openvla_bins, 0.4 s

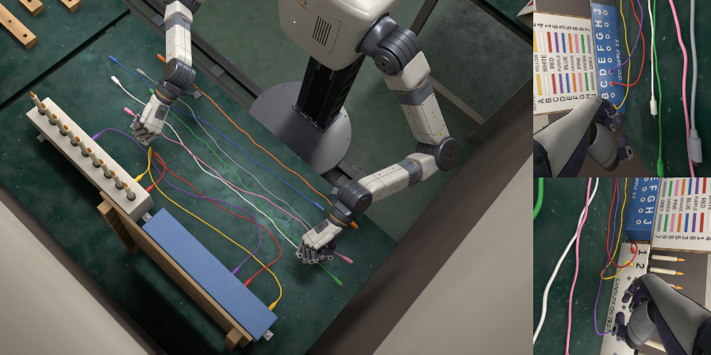R -385 -138 1539, -81 25 53, 8 94 -32, 9, tips 18 30 106, 18 64 108, 7 43 74, -10 40 66, -21 39 59. L 138 239 1446, 6 92 38, 98 -13 16, 9, tips 18 -30 106, 18 -65 108, 7 -43 74, -10 -40 66, -22 -39 59. Base. Camera 1490, 9 -35 -93

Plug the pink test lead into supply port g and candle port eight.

108 94 145 120 146 169 24 128 128 128 128 128 128 128 128 128 128 128 128 128 128 128 171 123 139 133 108 75 23 128 128 128 128 128 128 128 128 128 128 128 128 128 128 128 128 128 128
